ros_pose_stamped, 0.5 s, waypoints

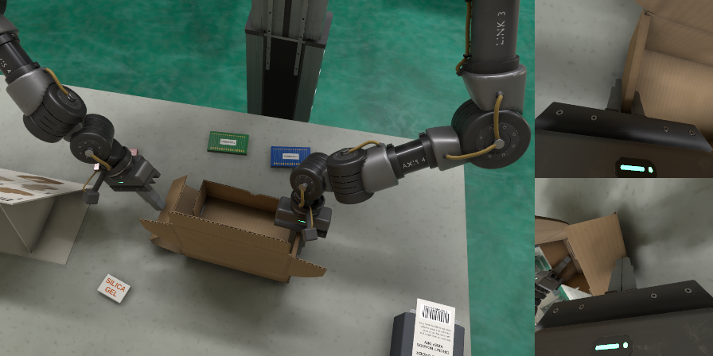R 430 -180 65, 19 51 -84, -4 -85 -53, 0. L 444 136 23, 44 -1 -90, -3 -100 -1, 9. Base. Camera 721 106 943, -42 -7 -90, -22 97 3
right_pose: {position: {x: 0.4299, y: -0.1797, z: 0.0654}, orientation: {x: -0.958, y: 0.043, z: -0.088, w: 0.271}}
right_gripper: {position: 0.0000}
left_pose: {position: {x: 0.4438, y: 0.1355, z: 0.0235}, orientation: {x: 0.974, y: -0.017, z: 0.224, w: 0.000}}
left_gripper: {position: 0.0089}
base: {forward: 0.0000, left: 0.0000, turn_left: 0.000}

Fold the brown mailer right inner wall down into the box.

right_pose: {position: {x: 0.4325, y: -0.1668, z: 0.0730}, orientation: {x: -0.957, y: 0.043, z: -0.087, w: 0.272}}
right_gripper: {position: 0.0050}
left_pose: {position: {x: 0.4449, y: 0.1354, z: 0.0124}, orientation: {x: 0.974, y: -0.016, z: 0.227, w: 0.001}}
left_gripper: {position: 0.0044}
base: {forward: 0.0001, left: 0.0000, turn_left: 0.001}
